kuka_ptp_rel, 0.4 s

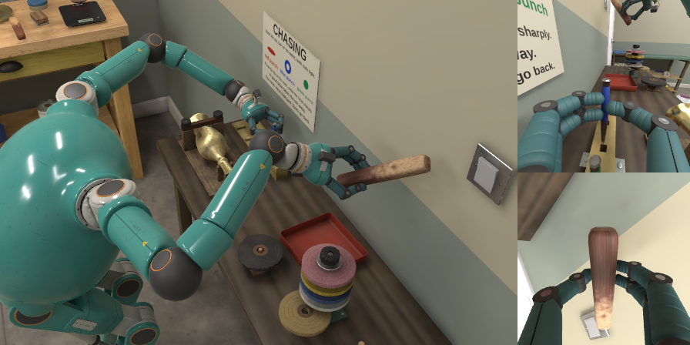R joints 127 114 -70 116 68 -65 -6, 582 -449 344, 86 -21 -46, 43 77 46, 26, tips 0 -22 145, 12 21 146, -12 21 146. L joints 119 63 -108 82 -146 -46 -34, 622 27 133, 13 -99 -11, -99 -13 -2, 1, tips 0 11 129, 12 -8 131, -12 -8 130. Torso joints 337. Base. Camera 3 -1144 1092, 33 69 -64, 90 -43 1

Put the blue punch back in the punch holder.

R: PTP_REL {A1 -0.79, A2 -8.01, A3 -4.60, A4 -20.19, A5 9.59, A6 -10.29, A7 2.68}
R: GRIP(11.5)
L: GRIP(0.0)
